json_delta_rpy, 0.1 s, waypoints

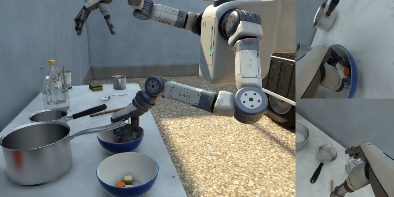R 517 9 373, 0 0 -100, 100 0 0, 96, tips 15 -12 123, 21 106 124, 4 106 125, -13 107 122, -28 104 102. L 439 192 27, 13 19 -97, -82 57 0, 16, tips 15 -25 125, 15 -67 126, 6 -45 62, -10 -43 56, -22 -42 51. Camera 461 919 403, -13 -94 -30, -99 14 -1

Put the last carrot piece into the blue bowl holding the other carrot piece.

{"right": {"position": {"x": 0.1, "y": 0.0, "z": 0.0}}, "left": {"position": {"x": 0.0, "y": -0.5, "z": 2.5}, "rotation": {"roll": 0.0, "pitch": 0.0, "yaw": -0.5}, "thumb": {"thumb_x": 0.2, "thumb_y": 0.2, "thumb_z": 0.0}, "index": {"index_x": 0.1, "index_y": -1.2, "index_z": 0.0}, "middle": {"middle_x": 0.0, "middle_y": 1.0, "middle_z": 5.5}, "ring": {"ring_x": 0.0, "ring_y": 2.0, "ring_z": 3.9}, "little": {"little_x": 1.0, "little_y": 2.5, "little_z": 4.0}}}
